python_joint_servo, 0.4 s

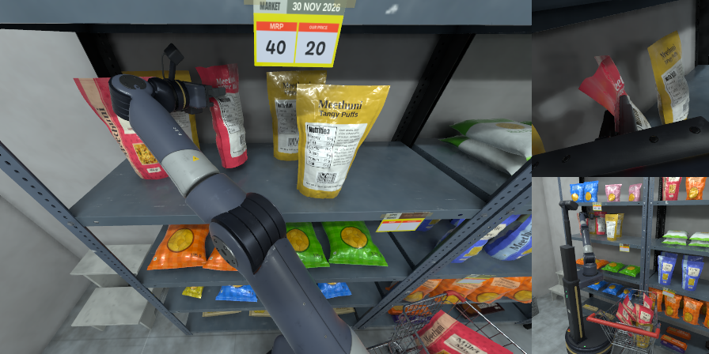R joints -63 52 7 -82 88 59, 530 431 1500, 92 -37 -10, -37 -93 0, 2. Torso joints 577. Base. Head 13 38. Camera 25 176 1615, 77 18 -61, 23 -97 0
arm.servo_j([-1.095, 0.912, 0.122, -1.433, 1.541, 1.025])
arm.gripper.move(0.002)
torso.move(0.577)
base.move(0.000, 0.000, 0.000)
head.move(0.235, 0.657)

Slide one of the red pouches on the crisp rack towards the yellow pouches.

arm.servo_j([-1.096, 0.910, 0.125, -1.437, 1.538, 1.027])
arm.gripper.move(0.000)
head.move(0.232, 0.657)
